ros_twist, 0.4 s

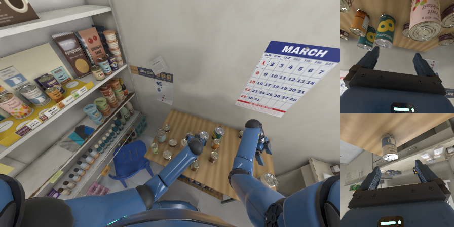R 382 -571 188, -53 -44 -72, 64 -77 0, 94. L 521 -180 177, 65 -23 -72, 34 94 0, 94. Base. Head 0 49. Camera 108 -4 903, 66 0 -75, 0 -100 0

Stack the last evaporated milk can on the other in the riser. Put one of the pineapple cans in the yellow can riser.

right_twist: {linear: {x: 0.000, y: 0.000, z: 0.000}, angular: {x: 0.00, y: 0.00, z: 0.00}}
right_gripper: {position: 0.094}
left_twist: {linear: {x: 0.000, y: 0.000, z: 0.000}, angular: {x: 0.00, y: 0.00, z: 0.00}}
left_gripper: {position: 0.094}
cmd_vel: {linear: {x: -0.016, y: -0.044}, angular: {z: -0.150}}
head: {pan: 0.00, tilt: 0.00}
